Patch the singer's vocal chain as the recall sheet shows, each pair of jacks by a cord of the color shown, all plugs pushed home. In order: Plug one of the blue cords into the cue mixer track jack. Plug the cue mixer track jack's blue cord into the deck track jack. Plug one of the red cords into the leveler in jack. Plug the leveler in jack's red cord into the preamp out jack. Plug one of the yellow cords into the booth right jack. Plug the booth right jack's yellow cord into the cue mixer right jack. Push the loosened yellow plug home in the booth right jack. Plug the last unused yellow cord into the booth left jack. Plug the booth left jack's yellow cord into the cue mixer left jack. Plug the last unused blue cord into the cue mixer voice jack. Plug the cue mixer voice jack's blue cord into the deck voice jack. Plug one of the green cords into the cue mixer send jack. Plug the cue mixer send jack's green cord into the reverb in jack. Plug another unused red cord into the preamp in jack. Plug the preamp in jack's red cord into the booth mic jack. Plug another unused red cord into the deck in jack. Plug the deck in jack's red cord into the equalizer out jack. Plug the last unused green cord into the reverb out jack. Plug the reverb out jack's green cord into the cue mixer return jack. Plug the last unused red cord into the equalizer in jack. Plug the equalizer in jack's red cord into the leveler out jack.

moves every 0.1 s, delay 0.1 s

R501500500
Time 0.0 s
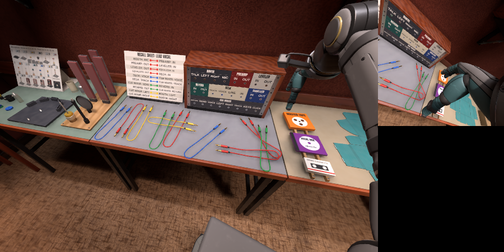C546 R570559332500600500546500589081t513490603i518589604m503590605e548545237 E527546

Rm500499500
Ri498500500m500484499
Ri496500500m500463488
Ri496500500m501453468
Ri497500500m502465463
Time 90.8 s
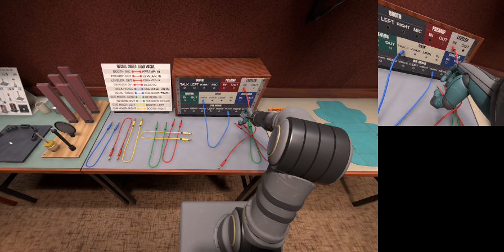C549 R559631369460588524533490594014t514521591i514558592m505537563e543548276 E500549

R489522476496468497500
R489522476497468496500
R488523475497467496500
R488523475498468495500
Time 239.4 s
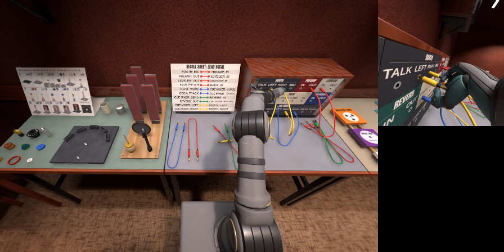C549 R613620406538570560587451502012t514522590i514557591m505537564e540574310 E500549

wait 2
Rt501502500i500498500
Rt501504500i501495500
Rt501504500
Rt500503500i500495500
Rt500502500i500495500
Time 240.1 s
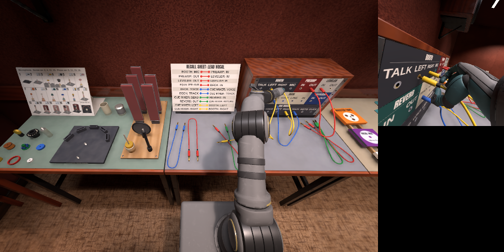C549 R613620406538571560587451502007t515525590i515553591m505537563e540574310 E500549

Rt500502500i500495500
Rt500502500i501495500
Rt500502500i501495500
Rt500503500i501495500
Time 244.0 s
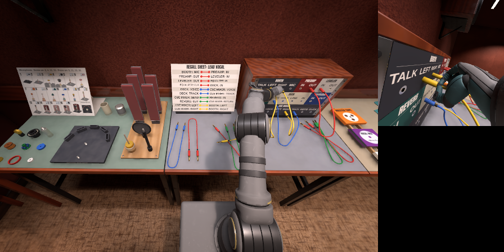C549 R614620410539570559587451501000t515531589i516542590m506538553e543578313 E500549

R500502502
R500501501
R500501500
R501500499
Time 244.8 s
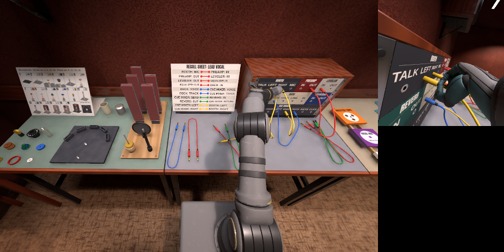C549 R613620409539571559587451501000t513533589i517540590m506538553e542577311 E500549

hold
R502500498
Ri503487490
hold
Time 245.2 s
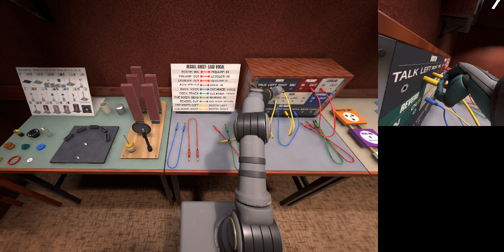C549 R613620409539571559587451501000t513534589i517540590m506538553e542577311 E500549

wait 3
Rt503513493i502490492m500500501
Rt502503497i500500497m500500502
Rt501492501i498513501m500500505
Rt501487503i498518502m500499505
Rt501487503i498519502
Rt500493501i498513501m500500502
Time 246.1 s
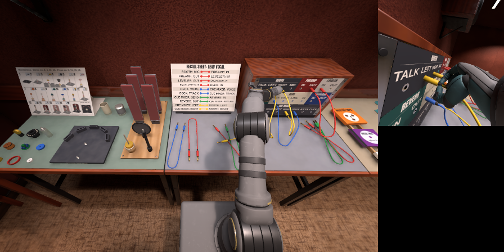C549 R613620409539571559587451501003t514528590i515549590m506537557e542577311 E500549

Rt500498499i499503500m500500504
Ri500498500
hold
Rm499500502
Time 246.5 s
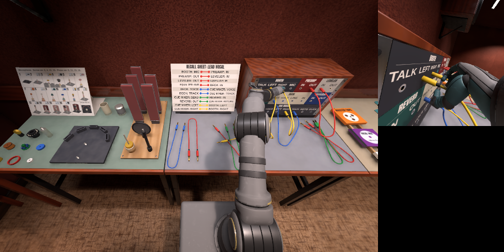C549 R613620409539571559587451501015t514521591i514559591m506537561e542577311 E500549

hold
hold
R500499499m500500501
R499498498
R497494495
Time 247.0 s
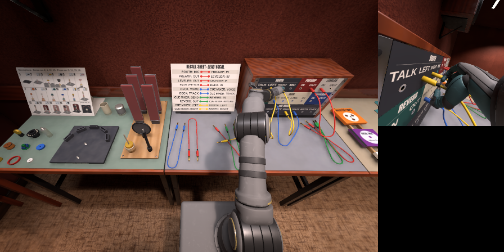C549 R613620409539571559587451501014t514521590i514558591m505537563e542577311 E500549

R495490491
R493485484
R491481476m500500499
R491478466
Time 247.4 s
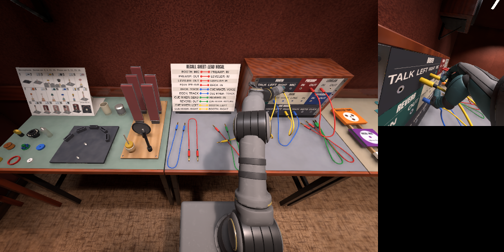C549 R612618406539571559587451501014t514521590i514558591m505537563e540573309 E500549

R492478456
R494480448
R496482443
R498485446
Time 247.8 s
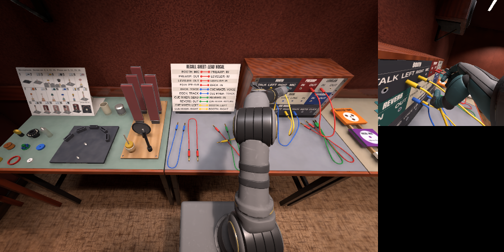C549 R609610394539571559587451501014t514521590i514558591m505537562e536562299 E500549

R499488452
R500492463
R500494474
R500497484
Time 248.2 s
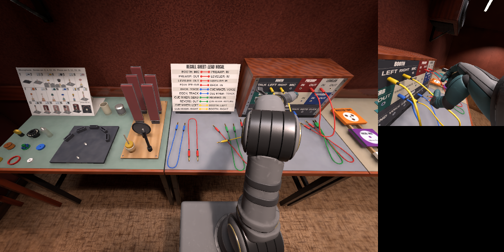C549 R608606378539571559587451501014t514521590i514558591m505537562e535552286 E500549

R500498492
R500499497500500500500
hold
hold
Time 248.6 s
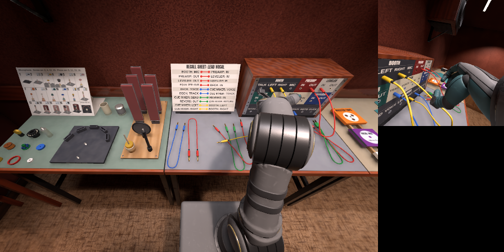C549 R608605373539571559587451501014t514521590i514558591m505537562e536550282 E500549

hold
B499497500
B499489500
B499476500
R503501500 B500463500
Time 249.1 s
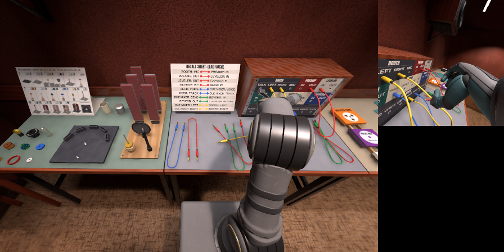C549 R608605373539571559587451501014t514521590i514558591m505537562e537550282 E500549

B500451499
B499442499
B499435500
B499431500
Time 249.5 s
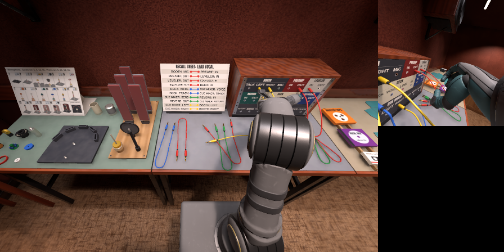C549 R608605373539571559587451501014t514521590i514558591m505537562e536550282 E500549

B499430500
B498431499
B499434500
B499440500
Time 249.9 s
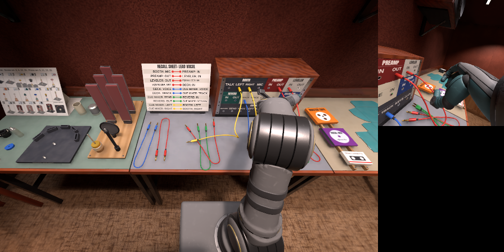C549 R608605373539571559587451501014t514521590i514558591m505537562e536550282 E500549

B499449500
B499461499
B500473500
B500486500
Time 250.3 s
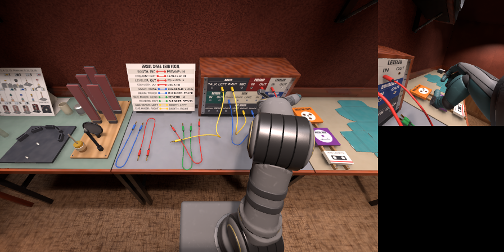C549 R608605373539571559587451501014t514521590i514558591m505537562e535550282 E500549

hold
hold
hold
hold
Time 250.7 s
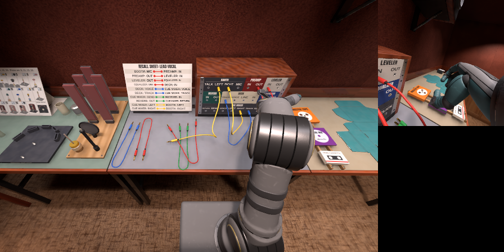C549 R608605373539571559587451501014t514521590i514558591m505537562e536550282 E500549

hold
hold
R494502500500499500500
R487505499499497501500
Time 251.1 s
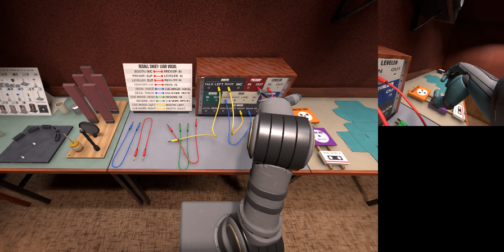C549 R608605373539571559587451501014t514521590i514558591m505537562e536550282 E500549

R474510497499494502500
R463514496498491503500
R451519494497487504500
R444522494496484505500
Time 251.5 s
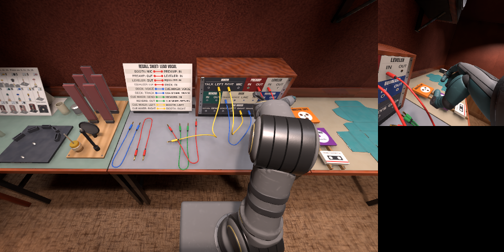C549 R601608373535572560588452506014t514521590i514558591m505537562e535549279 E500549

R439524493495481505500
R438524493494479506500
R437524493493477506500
R437524494492476506500
